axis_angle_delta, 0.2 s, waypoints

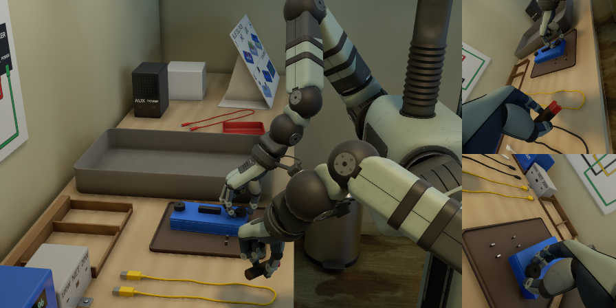R 394 -29 48, -2 -1 -100, 99 11 -2, 24, tips 13 22 105, 20 59 106, 5 58 105, -8 36 47. L 380 267 111, 0 0 -100, -64 77 0, 5, tips 11 -28 104, 13 -52 105, 5 -38 53, -8 -37 47. Base. Camera 470 987 630, -5 -91 -40, -100 5 1

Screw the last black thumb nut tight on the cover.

right position: -0.1 -0.1 -0.1; rotation: 0.00 0.00 1.00 22.5; gripper: 3.9; thumb: 0.0 -0.8 0.0; index: 0.0 0.6 0.0; middle: 0.0 0.9 0.0; ring: 0.0 -0.2 0.5
left position: 0.0 0.0 0.0; gripper: 0.0; thumb: 0.3 -1.5 -0.5; index: 0.3 1.5 -0.6; middle: 0.0 0.0 0.0; ring: 0.0 0.0 0.0
base: 0.0 0.0 0.0
